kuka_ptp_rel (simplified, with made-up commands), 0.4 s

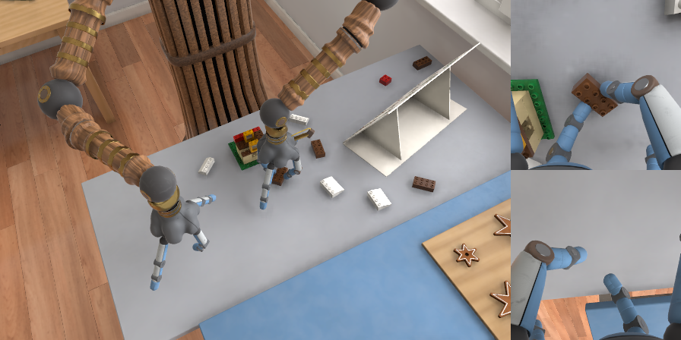R joints 57 59 -84 85 58 -92 -11, 718 -388 123, 0 0 -100, 79 61 0, 41, tips 0 -31 179, 144 0 159, 0 30 178, -146 0 158. L joints 14 79 -123 94 74 -58 -51, 573 -33 27, 0 0 -100, 75 66 0, 25, tips 0 22 178, 139 0 163, 0 -23 178, -138 0 163. Torso joints 425. Base. Camera 1342 -357 1197, -56 18 -81, 42 90 -9

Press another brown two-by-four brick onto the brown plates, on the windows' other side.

R: PTP_REL {A1 0.03, A2 0.03, A3 0.02, A4 0.10, A5 0.03, A6 -0.07, A7 0.04}
L: PTP_REL {A1 0.76, A2 4.04, A3 2.42, A4 7.03, A5 1.31, A6 -3.13, A7 10.80}
L: GRIP(10.6)
L: SET_index({index_x -9.9, index_y 0.0, index_z 6.6})
L: SET_ring({ring_x 10.2, ring_y 0.0, ring_z 6.4})
